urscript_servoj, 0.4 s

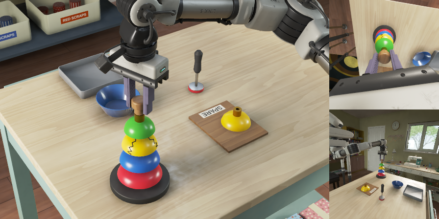R joints -1 105 -77 90 -74 102 -28, 593 389 228, 0 0 -100, 84 54 0, 32. Torso joints 664. Base. Camera -220 695 883, 72 -32 -61, -39 -92 2
servoj([-0.0097, 1.8335, -1.3459, 1.5765, -1.2966, 1.7865, -0.4908])
rq_move(180)
set_torso([0.664])
set_base([0.000, 0.000, 0.0000])

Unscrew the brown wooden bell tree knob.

servoj([-0.0038, 1.8411, -1.3487, 1.5849, -1.2938, 1.7769, -1.4169])
rq_move(203)
set_torso([0.663])
set_base([0.000, 0.000, -0.0001])
